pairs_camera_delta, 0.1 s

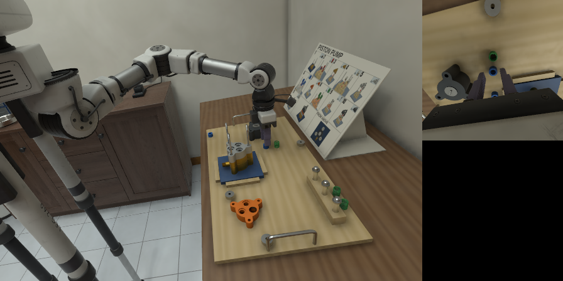R 189 -4 824, 16 84 52, 7 51 -86, 33. Base. Camera 504, -17 -84 -52

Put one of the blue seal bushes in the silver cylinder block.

position x=+1 y=+3 z=+2 | base forward=+0 left=+0 turn_left=+0.0
